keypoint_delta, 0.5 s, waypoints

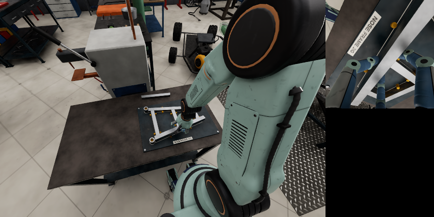R 120 643 283, -2 100 0, -41 -1 91, 49, tips 0 -10 147, 36 25 147, -36 25 147. Base. Camera 1510, 0 83 56, 100 0 0

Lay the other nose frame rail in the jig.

R499511500494501514506501486t500521487i502487499m498487499 B500500500
